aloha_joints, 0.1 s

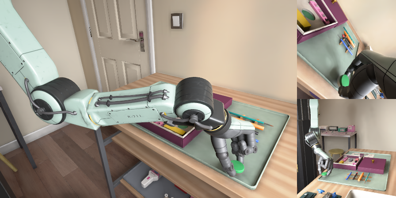R joints 48 21 81 26 -69 -71, 565 -419 36, 9 -33 -94, 97 24 0, 20, tips 20 29 148, 20 82 150, 8 53 80, -13 50 71. Torso joints 675. Camera 206 -623 422, 42 79 -45, 86 -50 -7
[0.840, 0.371, 1.409, 0.451, -1.203, -1.242, 0.17, 0.020, 0.029, 0.148, 0.020, 0.082, 0.150, 0.008, 0.053, 0.080, -0.013, 0.050, 0.071, 0.675]

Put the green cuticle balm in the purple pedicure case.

[0.848, 0.380, 1.481, 0.469, -1.283, -1.225, 0.04, 0.020, 0.033, 0.148, 0.020, 0.078, 0.149, 0.008, 0.053, 0.082, -0.013, 0.050, 0.072, 0.675]
